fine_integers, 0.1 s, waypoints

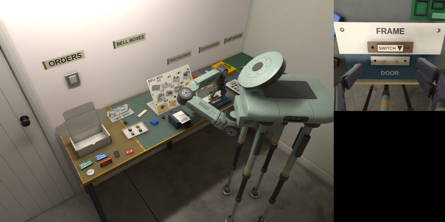R 286 -393 63, 1 -2 -100, -77 -64 0, 106. Base. Camera 525 1126 1221, 8 -75 -65, -100 -9 -2
28641,-39344,6324,28321,-13329,273,10568,0,0,0

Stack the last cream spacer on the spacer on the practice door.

30549,-38177,9324,27841,-12362,1197,10567,3,16,7
